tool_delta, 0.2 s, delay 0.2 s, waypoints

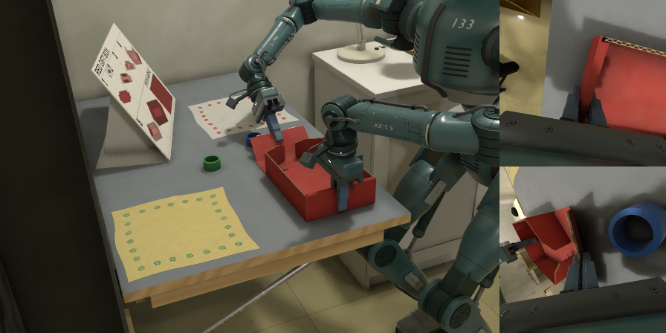R 28 672 1344, 27 67 -69, -24 75 62, 2. L 145 681 1039, -1 100 0, -36 -1 93, 12. Base. Camera 1488, -3 49 87, 100 7 0

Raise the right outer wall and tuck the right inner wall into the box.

R500501500499500500501 L500499499500500500508 B500500500
